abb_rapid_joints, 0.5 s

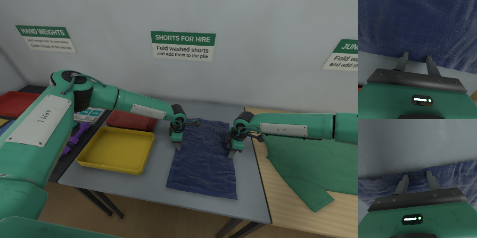R joints 91 34 -119 93 -89 59 -32, 599 -179 823, -1 6 -100, -100 0 1, 50. L joints 92 21 -121 88 -86 57 -24, 607 79 823, 1 -6 -100, -100 -1 -1, 49. Torso joints 656. Base. Head 9 43. Camera 139 12 1452, 72 11 -69, 15 -99 0
T_ROB_R: MoveAbsJ [90.5,34.1,-118.6,93.0,-88.9,58.8,-32.3], vmax, fine, tool0;
T_ROB_R: g_MoveTo 49.9;
T_ROB_L: MoveAbsJ [91.9,20.8,-120.9,87.8,-85.7,56.5,-24.3], vmax, fine, tool0;
T_ROB_L: g_MoveTo 49.5;
Set_torso [656.3];
Set_base [0.0,0.0,0.0];
Set_head [8.6,43.1];

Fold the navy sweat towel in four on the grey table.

T_ROB_R: MoveAbsJ [89.4,33.6,-118.7,91.9,-89.4,58.2,-32.6], vmax, fine, tool0;
T_ROB_L: MoveAbsJ [90.9,20.4,-121.2,86.9,-86.2,55.9,-24.5], vmax, fine, tool0;
Set_base [0.1,0.1,0.0];
